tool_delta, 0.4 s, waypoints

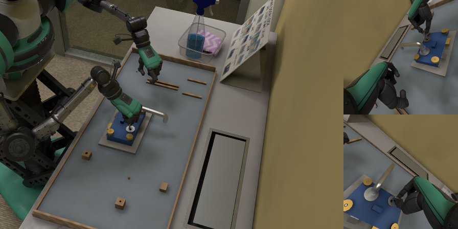R -69 981 893, -3 100 1, 96 3 -28, 0, tips 15 36 124, 16 53 126, 6 45 63, -10 43 56, -22 41 51. L -20 977 1122, -1 100 0, -63 -1 78, 24, tips 16 -20 107, 17 -74 107, 6 -44 74, -10 -40 66, -22 -39 59. Base. Camera 1838, 6 72 69, 100 -8 0

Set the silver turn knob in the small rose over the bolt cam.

R501501505496500509500t502512496i502488496m500499500r500499500l500500500 L500500500500500500501t500500500m500500500r500500500l500500500 B500500500
